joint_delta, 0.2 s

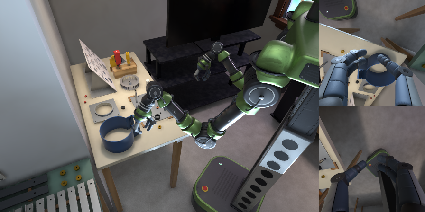R joints 3 5 124 34 -103 138, 481 -179 985, 0 0 -100, -56 -83 0, 24, tips 0 -21 146, 12 20 147, -12 20 147. L joints 19 16 119 -35 -107 -141, 482 420 1030, 0 0 -100, 23 97 0, 25, tips 0 22 146, 12 -20 147, -12 -20 147. Torso joints 643. Base. Camera 21 901 1867, 42 -56 -71, -79 -61 1

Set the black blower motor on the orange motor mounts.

R500500499500500500499t500500500i500500500m500500500 L499500499499500500501t500501500i500500500m500499500 B505436571
